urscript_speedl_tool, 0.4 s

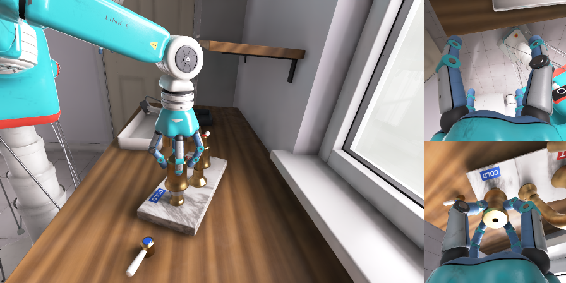R -56 243 381, 0 100 -1, 97 0 24, 39, tips 0 -26 123, 26 0 123, 0 27 123, -27 0 123. L -425 81 1017, 0 100 0, 67 0 -74, 126, tips 0 73 123, 73 0 123, 0 -73 123, -73 0 123. Base. Camera 379, 4 44 90, 100 -9 0

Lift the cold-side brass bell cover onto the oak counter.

speedl(in_tool([-0.011, 0.016, -0.120, 0.00, 0.00, 0.02]), a=5) # right
rq_move(204) # right
set_thumb([0.000, 0.000, 0.000]) # right
set_index([0.000, 0.000, 0.000]) # right
set_middle([0.000, 0.000, 0.000]) # right
set_ring([0.000, 0.000, 0.000]) # right
speedl(in_tool([0.000, 0.000, 0.000, 0.00, 0.00, 0.00]), a=5) # left
rq_move(0) # left
set_thumb([0.000, 0.000, 0.000]) # left
set_index([0.000, 0.000, 0.000]) # left
set_middle([0.000, 0.000, 0.000]) # left
set_ring([0.000, 0.000, 0.000]) # left
set_base([0.000, 0.000, 0.000])
